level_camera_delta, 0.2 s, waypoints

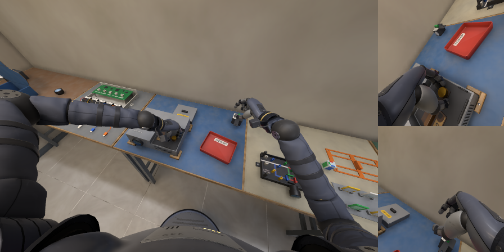R 223 407 432, -38 77 52, 4 -55 84, 16, tips 15 25 125, 15 68 126, 6 44 75, -10 40 66, -22 39 59. L -79 550 377, -1 100 0, -78 -1 -62, 30, tips 15 -24 125, 24 -69 125, 6 -69 125, -10 -41 63, -21 -39 58. Base. Head 4 50. Camera 630, 0 77 64, 100 0 0

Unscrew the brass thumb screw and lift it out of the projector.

R501500501500500501501t500500500i500500500m500500500r500500500l500500500 L501499501500520499501t500500500i500500500m500500500r500500502l500500500 B500500500
